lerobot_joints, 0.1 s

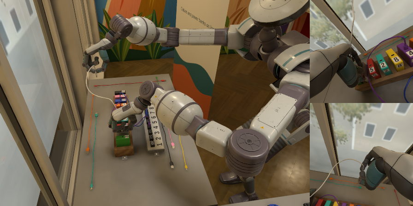R joints 110 31 -56 85 53 -77 61, 944 -75 295, 12 36 -93, 98 -16 6, 0, tips 23 46 134, 28 67 137, 9 56 78. L joints 112 42 -85 104 40 -77 73, 843 141 99, 12 5 -99, -98 -13 -12, 0, tips 24 -45 132, 28 -71 134, 9 -55 88. Torso joints 369. Base. Camera 811 942 880, -12 -78 -61, -99 15 0
{"right_j1.pos": 109.9, "right_j2.pos": 30.6, "right_j3.pos": -56.5, "right_j4.pos": 84.8, "right_j5.pos": 52.8, "right_j6.pos": -76.5, "right_j7.pos": 61.4, "right_grip.pos": 0, "right_thumb_x.pos": 23.1, "right_thumb_y.pos": 45.8, "right_thumb_z.pos": 133.6, "right_index_x.pos": 27.9, "right_index_y.pos": 67.2, "right_index_z.pos": 136.6, "right_middle_x.pos": 8.9, "right_middle_y.pos": 56.2, "right_middle_z.pos": 78.3, "left_j1.pos": 112.0, "left_j2.pos": 42.1, "left_j3.pos": -85.0, "left_j4.pos": 103.9, "left_j5.pos": 40.0, "left_j6.pos": -77.2, "left_j7.pos": 73.2, "left_grip.pos": 0, "left_thumb_x.pos": 24.2, "left_thumb_y.pos": -45.1, "left_thumb_z.pos": 132.1, "left_index_x.pos": 28.4, "left_index_y.pos": -71.1, "left_index_z.pos": 134.4, "left_middle_x.pos": 8.8, "left_middle_y.pos": -54.6, "left_middle_z.pos": 88.2, "t1.pos": 369.3, "forward.pos": 0.0, "left.pos": 0.0, "turn_left.pos": 0.0}

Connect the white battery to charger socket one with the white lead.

{"right_j1.pos": 109.9, "right_j2.pos": 30.6, "right_j3.pos": -56.5, "right_j4.pos": 84.8, "right_j5.pos": 52.8, "right_j6.pos": -76.5, "right_j7.pos": 61.4, "right_grip.pos": 0, "right_thumb_x.pos": 28.0, "right_thumb_y.pos": 70.6, "right_thumb_z.pos": 118.5, "right_index_x.pos": 32.5, "right_index_y.pos": 43.5, "right_index_z.pos": 119.2, "right_middle_x.pos": 8.9, "right_middle_y.pos": 56.3, "right_middle_z.pos": 78.3, "left_j1.pos": 112.1, "left_j2.pos": 42.1, "left_j3.pos": -85.0, "left_j4.pos": 103.8, "left_j5.pos": 40.2, "left_j6.pos": -77.3, "left_j7.pos": 73.0, "left_grip.pos": 8, "left_thumb_x.pos": 24.3, "left_thumb_y.pos": -36.1, "left_thumb_z.pos": 134.1, "left_index_x.pos": 26.0, "left_index_y.pos": -79.4, "left_index_z.pos": 135.2, "left_middle_x.pos": 8.8, "left_middle_y.pos": -54.6, "left_middle_z.pos": 93.2, "t1.pos": 369.4, "forward.pos": -0.1, "left.pos": -0.1, "turn_left.pos": 0.0}
